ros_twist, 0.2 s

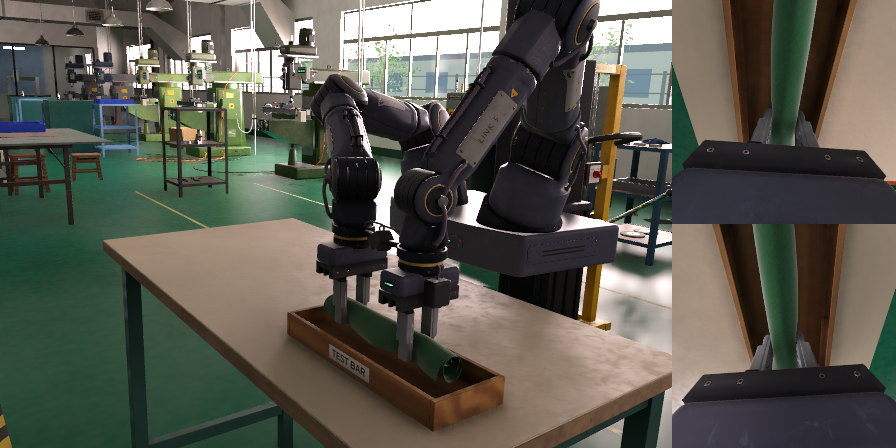R 474 207 52, 0 0 -100, 99 14 0, 31. L 453 366 51, 0 0 -100, -99 -14 0, 31. Base. Camera 924 1024 410, -44 -87 -22, -89 45 2

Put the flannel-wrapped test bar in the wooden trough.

right_twist: {linear: {x: 0.013, y: 0.003, z: -0.081}, angular: {x: 0.00, y: 0.00, z: 0.00}}
right_gripper: {position: 0.021}
left_twist: {linear: {x: 0.009, y: 0.003, z: -0.081}, angular: {x: 0.00, y: 0.00, z: 0.00}}
left_gripper: {position: 0.021}
cmd_vel: {linear: {x: 0.000, y: 0.000}, angular: {z: 0.00}}
